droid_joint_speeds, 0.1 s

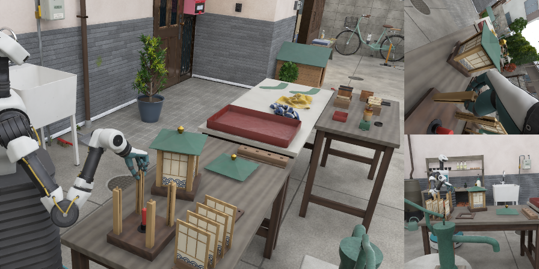R joints 22 28 136 32 -104 -17, 458 -292 969, 21 -30 -93, 82 57 0, 18, tips 15 30 124, 24 64 125, 6 63 126, -10 38 59, -21 40 54. Torso joints 293. Base. Camera -75 -1528 1758, 51 76 -40, 85 -52 8

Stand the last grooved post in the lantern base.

[0.00, 0.00, 0.00, 0.00, 0.00, 0.00, 0.96, 0.000, 0.000, 0.000, 0.000, 0.000, 0.000, 0.000, 0.000, 0.000, 0.000, 0.000, 0.000, 0.000, 0.000, 0.000, 0.000, 0.000, 0.000, 0.00]
